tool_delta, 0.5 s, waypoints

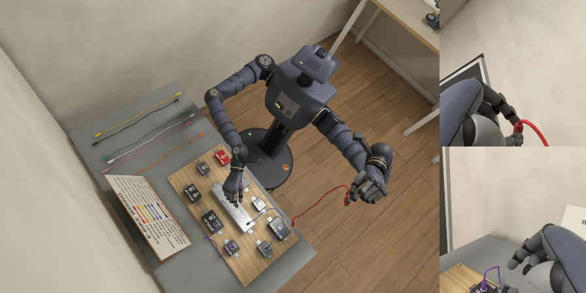R 235 1225 332, 27 73 -63, -56 -41 -72, 10, tips 15 29 124, 15 65 126, 6 43 74, -10 40 66, -21 39 59. L 471 767 228, -67 41 -61, 8 86 50, 0, tips 13 -37 122, 18 -57 124, 6 -45 63, -10 -42 56, -21 -38 54. Base. Camera 1448, 11 89 44, 99 -12 0

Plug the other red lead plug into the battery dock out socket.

R500500500500500500499t500499501i500500500m500500500r500500500l500500499 L500500500t506479491i502521491m500501501r500500499l501500500 B500500500
